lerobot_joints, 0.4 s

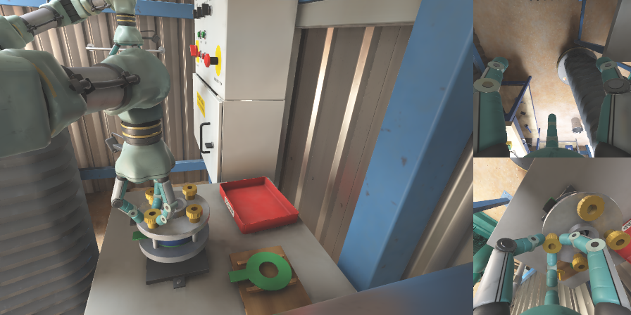R joints 113 84 -117 133 -123 103 -158, 318 -390 158, 0 0 -100, 100 -9 0, 28, tips 0 -21 145, 18 11 145, -20 11 145. L joints 117 46 -96 109 -108 119 -54, 438 220 329, 0 0 -100, 21 -98 0, 142, tips 0 82 147, 71 -41 147, -71 -41 147. Torso joints 380. Base. Camera 235 -782 462, 51 74 -43, 84 -54 5
{"right_j1.pos": 113.1, "right_j2.pos": 83.5, "right_j3.pos": -116.6, "right_j4.pos": 132.5, "right_j5.pos": -122.9, "right_j6.pos": 103.2, "right_j7.pos": -158.4, "right_grip.pos": 20, "right_thumb_x.pos": 0.0, "right_thumb_y.pos": -21.4, "right_thumb_z.pos": 145.1, "right_index_x.pos": 18.4, "right_index_y.pos": 11.2, "right_index_z.pos": 144.9, "right_middle_x.pos": -20.0, "right_middle_y.pos": 11.3, "right_middle_z.pos": 145.2, "left_j1.pos": 116.7, "left_j2.pos": 45.6, "left_j3.pos": -95.9, "left_j4.pos": 109.5, "left_j5.pos": -108.2, "left_j6.pos": 118.5, "left_j7.pos": -53.8, "left_grip.pos": 100, "left_thumb_x.pos": 0.0, "left_thumb_y.pos": 82.0, "left_thumb_z.pos": 146.6, "left_index_x.pos": 71.1, "left_index_y.pos": -41.0, "left_index_z.pos": 146.5, "left_middle_x.pos": -71.1, "left_middle_y.pos": -41.0, "left_middle_z.pos": 146.5, "t1.pos": 379.6, "forward.pos": 0.0, "left.pos": 0.0, "turn_left.pos": 0.0}

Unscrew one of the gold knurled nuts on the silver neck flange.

{"right_j1.pos": 112.9, "right_j2.pos": 83.5, "right_j3.pos": -116.6, "right_j4.pos": 132.5, "right_j5.pos": -123.0, "right_j6.pos": 103.0, "right_j7.pos": -158.0, "right_grip.pos": 26, "right_thumb_x.pos": 0.0, "right_thumb_y.pos": -26.2, "right_thumb_z.pos": 145.1, "right_index_x.pos": 22.2, "right_index_y.pos": 13.6, "right_index_z.pos": 145.0, "right_middle_x.pos": -23.8, "right_middle_y.pos": 12.7, "right_middle_z.pos": 145.3, "left_j1.pos": 116.7, "left_j2.pos": 45.6, "left_j3.pos": -95.9, "left_j4.pos": 109.4, "left_j5.pos": -108.2, "left_j6.pos": 118.5, "left_j7.pos": -53.9, "left_grip.pos": 100, "left_thumb_x.pos": 0.0, "left_thumb_y.pos": 82.0, "left_thumb_z.pos": 146.6, "left_index_x.pos": 71.1, "left_index_y.pos": -41.0, "left_index_z.pos": 146.5, "left_middle_x.pos": -71.1, "left_middle_y.pos": -41.0, "left_middle_z.pos": 146.5, "t1.pos": 379.5, "forward.pos": 0.1, "left.pos": 0.0, "turn_left.pos": 0.0}
